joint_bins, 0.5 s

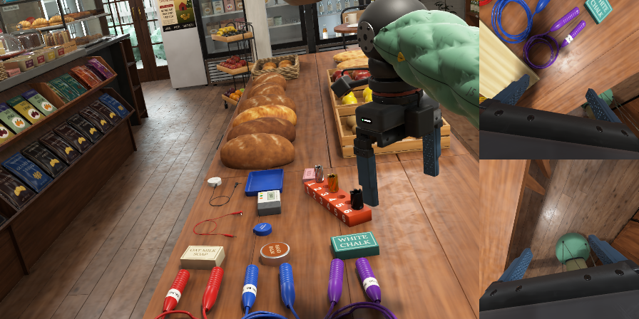R joints 93 24 -82 112 -84 98 -92, 638 68 266, 0 0 -100, 0 -100 0, 110. L joints -33 82 49 105 88 -107 11, 554 744 254, 0 -1 -100, 2 -100 1, 110. Torso joints 626. Camera 100 1215 560, 84 -42 -35, -49 -86 -16

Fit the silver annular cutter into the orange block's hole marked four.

128 128 128 128 128 128 128 255 162 125 95 125 124 127 129 255 128
